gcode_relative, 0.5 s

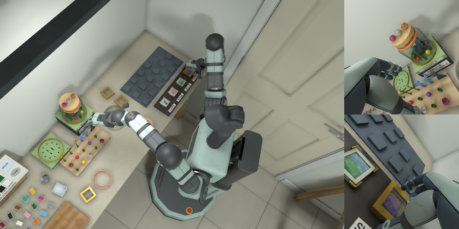R 242 -539 33, 0 0 -100, 95 -31 0, 50, tips 13 -4 105, 13 81 105, 5 36 58, -9 35 51. L 561 37 267, 0 0 -100, -100 0 0, 81, tips 13 10 103, 18 -89 104, 3 -89 105, -11 -90 102. Base. Camera 278 449 1526, -1 -41 -91, -95 -28 14

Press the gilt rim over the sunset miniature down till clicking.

T1 G91 G1 X0.2 Y0.2 Z15.5 A0.0 B0.0 C0.0 S49.1
T1 M100 (middle) 0.0 -0.2 3.2
T1 M100 (ring) 0.1 -0.9 4.3
